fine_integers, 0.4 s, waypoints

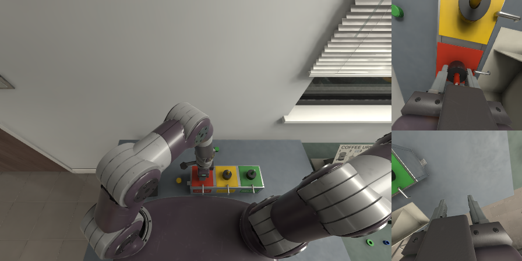R 178 -438 984, 1 -1 -100, -28 -96 1, 52. L 319 -31 927, 0 2 -100, -100 0 0, 42. Base. Head 0 55. Camera 14 1 1734, 57 0 -82, 0 -100 0
17848,-43755,98403,31047,-4379,106,5212,31942,-3087,92719,-22198,22088,225,4248,0,0,0,14,9590

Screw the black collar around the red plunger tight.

17795,-43914,98340,31052,-4380,135,5212,31933,-3501,92639,-11091,29439,99,3896,-28,-36,-3,42,9605
